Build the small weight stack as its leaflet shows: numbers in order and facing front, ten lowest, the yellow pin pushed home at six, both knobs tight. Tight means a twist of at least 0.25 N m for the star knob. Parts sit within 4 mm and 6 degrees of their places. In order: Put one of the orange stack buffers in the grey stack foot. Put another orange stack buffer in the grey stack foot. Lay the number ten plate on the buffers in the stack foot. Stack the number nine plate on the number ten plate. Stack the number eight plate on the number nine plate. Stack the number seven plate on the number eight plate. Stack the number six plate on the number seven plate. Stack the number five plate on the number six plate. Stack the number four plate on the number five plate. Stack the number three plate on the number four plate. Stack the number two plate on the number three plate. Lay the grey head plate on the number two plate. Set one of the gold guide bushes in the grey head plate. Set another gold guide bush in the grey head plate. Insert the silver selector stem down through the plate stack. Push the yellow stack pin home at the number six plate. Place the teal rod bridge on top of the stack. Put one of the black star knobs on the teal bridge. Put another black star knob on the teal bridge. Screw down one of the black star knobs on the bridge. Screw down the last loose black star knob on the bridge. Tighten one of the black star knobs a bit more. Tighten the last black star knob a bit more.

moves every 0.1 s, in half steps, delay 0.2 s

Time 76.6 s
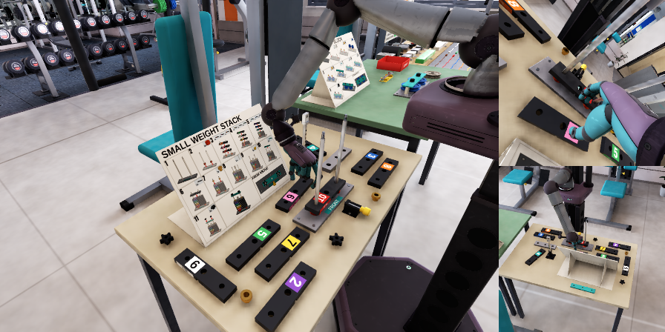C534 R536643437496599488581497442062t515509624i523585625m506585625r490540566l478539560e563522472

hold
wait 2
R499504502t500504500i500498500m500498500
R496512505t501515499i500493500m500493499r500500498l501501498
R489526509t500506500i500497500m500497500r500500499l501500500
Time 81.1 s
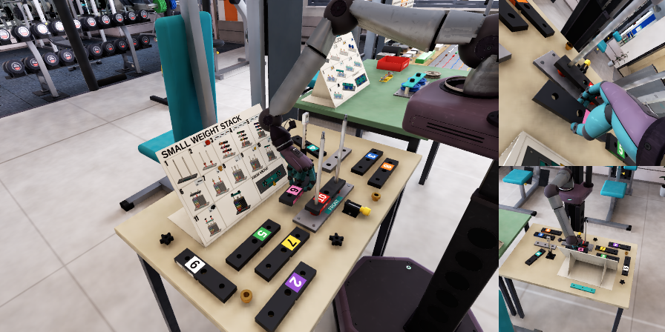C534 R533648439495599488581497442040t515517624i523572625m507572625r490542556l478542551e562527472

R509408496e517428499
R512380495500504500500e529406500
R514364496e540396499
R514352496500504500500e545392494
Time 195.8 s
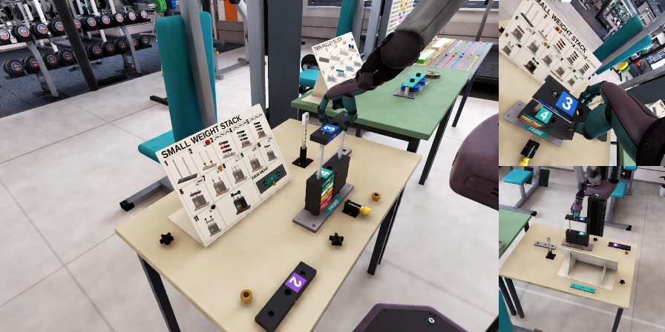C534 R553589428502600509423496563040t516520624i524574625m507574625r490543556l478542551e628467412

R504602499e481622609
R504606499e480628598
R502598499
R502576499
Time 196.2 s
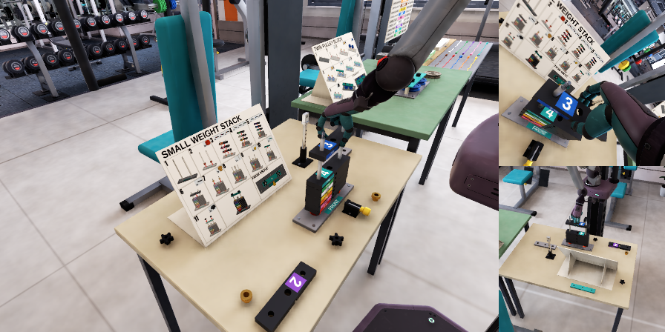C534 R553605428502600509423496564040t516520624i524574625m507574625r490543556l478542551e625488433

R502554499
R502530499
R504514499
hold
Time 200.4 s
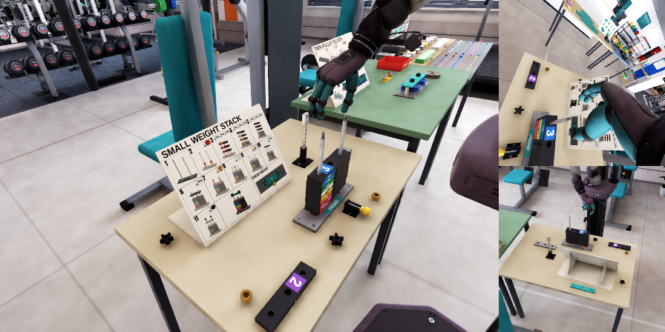C534 R542571406492599507415497448062t515509625i524585625m507585625r490540566l478540559e635464407

R452554399499426502500
R457576409499426502500
R461596416500424500500
R466608422500424500500
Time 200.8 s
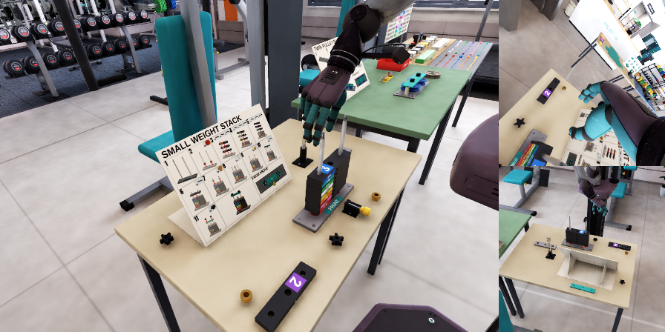C534 R533579388489599503445497417062t515509625i524585625m507585625r490540566l478540559e620473419

R467614426499424502500
R469616427499426502500e360610525
R466616428499426502500
R467616426499426502500
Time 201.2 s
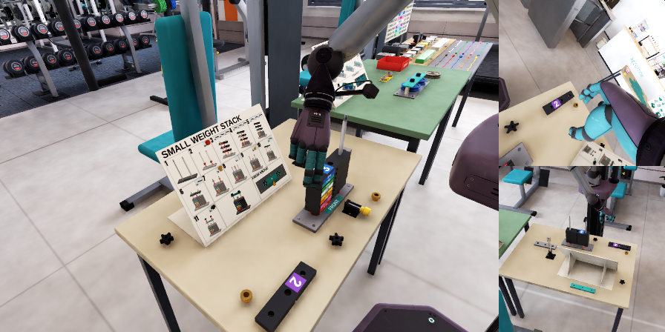C534 R527598376489599498487496401062t515509625i524585625m507585625r490540566l478540559e597492429

R466614428501424502500
R466614428501424502500
R466614428501426502500
R468614429500426500500
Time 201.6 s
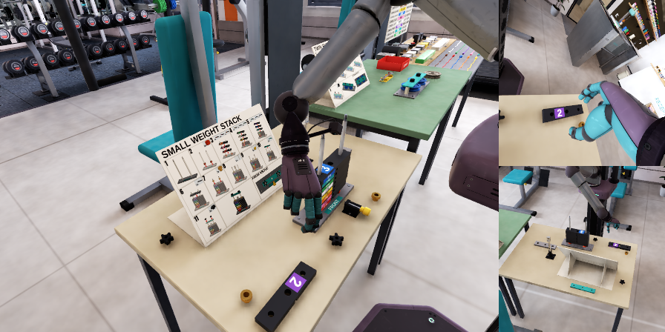C534 R521615365490599493526496403062t515509625i524585625m507585625r490540566l478540559e579506427

R471606434500432500500
R475594441500440500500
R482570455499454502500
R488546470499468502500
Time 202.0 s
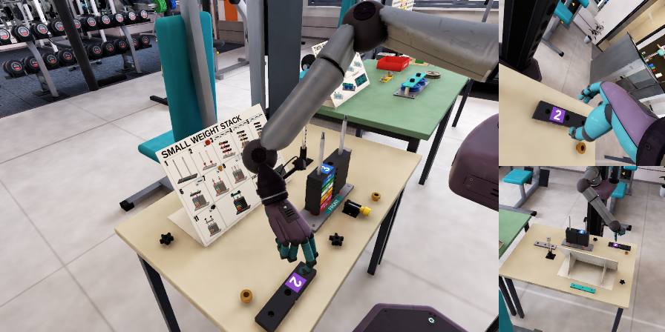C534 R515636351494599489566496425062t515509625i524585625m507585625r490540566l478540559e555531411

R494524484
hold
R501502498502498501500
R502498501
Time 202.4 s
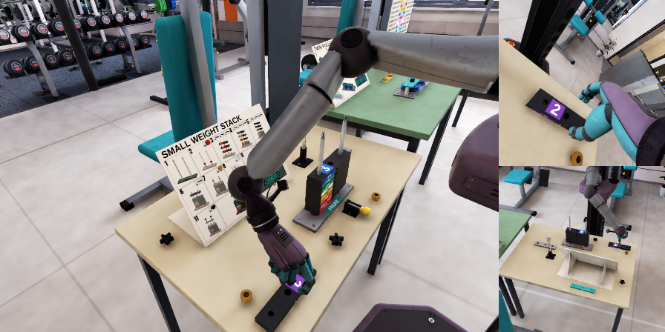C534 R513643347495599488576496435062t515509625i524585625m507585625r490540566l478540559e551537405

hold
hold
hold
hold
R502506501
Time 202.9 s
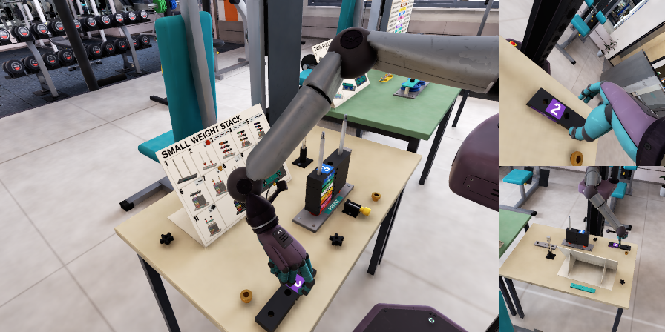C534 R513643348495599489577497436062t515509625i524585625m507585625r490540566l478540559e551537404

R502514501t500509500i500496500m499496500r500500499
R504530501t500503500i500497500m500497500r500500501
R504542499499502502500t501513499i499494500m500493499r500500499l501500499
R504550499t500498500i500499500m500499500r500500501l501499501
R502550501
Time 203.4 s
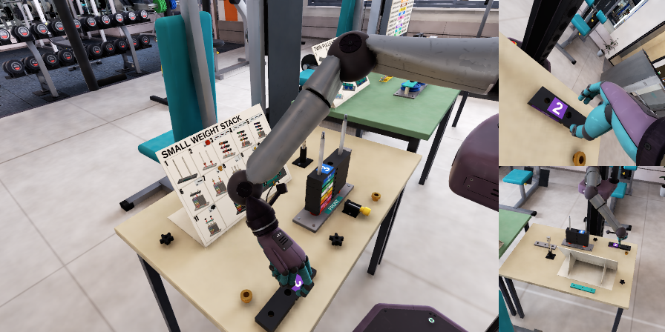C534 R513647348495599489576497435052t515514625i524581626m507581625r490540566l479540559e550540404

R502542501
R502534501i500501500
R502522501500500500500m500501500
R502514499
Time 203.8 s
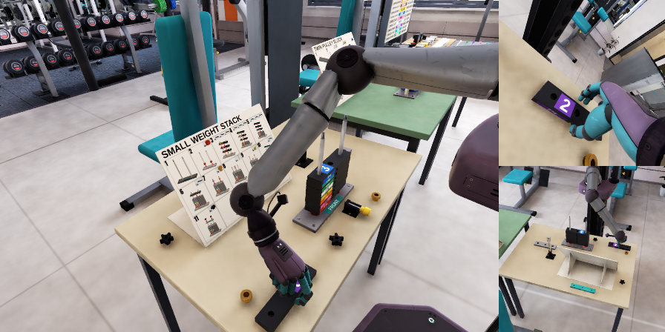C534 R513655348494599488576497435054t515512625i524581625m506581625r490540566l479539560e550546402

hold
hold
hold
Rt500505500i500495500m500495500
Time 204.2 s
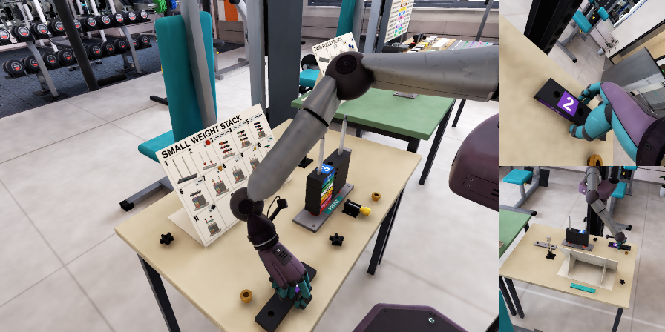C534 R513657348495599488576497435055t515512625i524581625m506582625r490540566l479539560e550548401

hold
Ri500495500m500495500
Rt500505500i500495500m500495500
Ri500495500m500495500
Rt500504500i500500499m500501500
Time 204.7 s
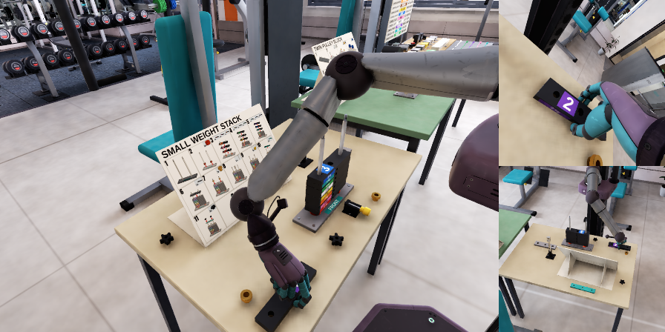C534 R513657348495599489576497435045t515516625i524576626m506577625r490540566l479539560e550548401

Rt501507499i500496499m500497499r500500499l500500499
Rt502524495i499488498m500489497r500500497l500500498
Rt503537488i498479496m499480494l500500497
Rt504540485i498477494m499479492r500500497l501500497
Rt504541484i498476494m499478492r500500497
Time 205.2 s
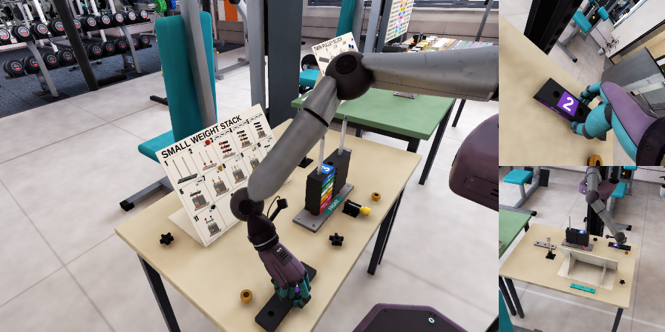C534 R513657348494599488576497435041t515519624i524575625m507575625r490540565l479539559e550548401

R502494501r500500497l501501497
R502488501r500500497
R504478501r500500497l500500498
R502466501m499478492r500501497l500500498
R502454499
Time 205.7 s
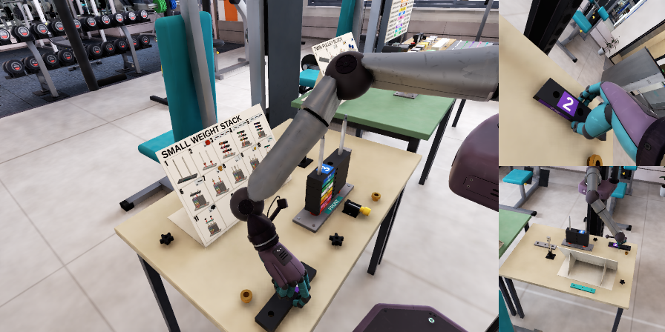C534 R513656348495599489576497435040t515520624i525574626m506575625r490540560l479540554e550547402

R502452499
R504454499r500501498l500501499
R502466501
R502478501
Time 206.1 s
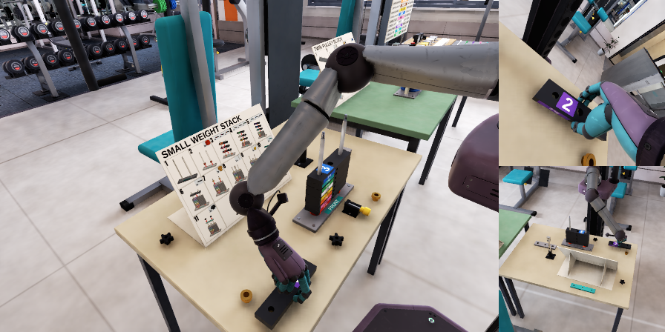C534 R513651348494599489576497435040t515519625i525574626m506574625r490540558l479540553e550542403

Rr499501499l500501499
hold
hold
R505486504500506500500t505542483r500502499
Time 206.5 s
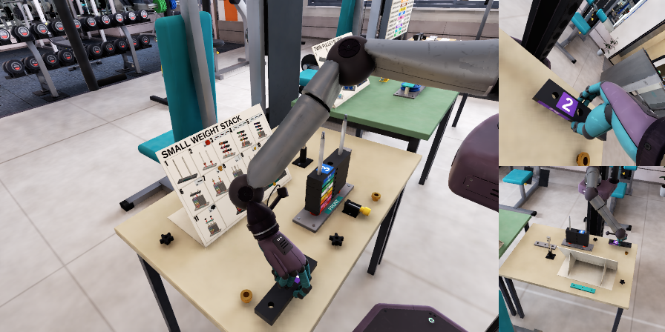C534 R513648348495599488576497435040t515519625i525574626m506574625r490541556l478541552e550541404

R508478509500512500500
R513462518500526500500
R517448528500536500500
R521432537500550500500
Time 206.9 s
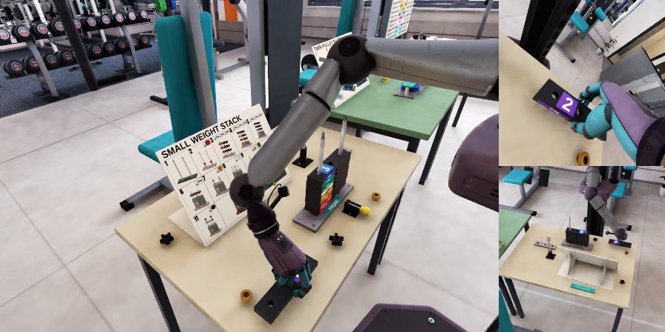C534 R513647348494599489573497432040t515520625i525574626m506574625r490543556l478541551e552538407

R525424543500558500500
R529418546500562500500
R528418548500564500500
R529416546500564500500
